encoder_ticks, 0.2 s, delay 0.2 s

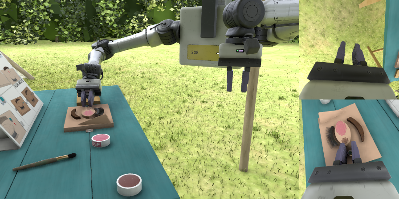R joints 48 70 -65 109 -117 23 11, 558 -324 44, 71 47 -53, 55 -84 0, 16. L joints 105 41 -102 91 -86 84 62, 596 244 179, 12 3 -99, 24 -97 0, 22. Torso joints 252. Base. Camera 1219 372 330, -82 -50 -29, -52 85 -1
2598,2846,1305,3293,715,2306,2176,16,3237,2519,886,3079,1073,3005,2759,22,252,0,0,2048

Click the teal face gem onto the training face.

2595,2847,1306,3295,710,2304,2180,6,3237,2519,886,3081,1073,3005,2760,22,252,0,0,2048
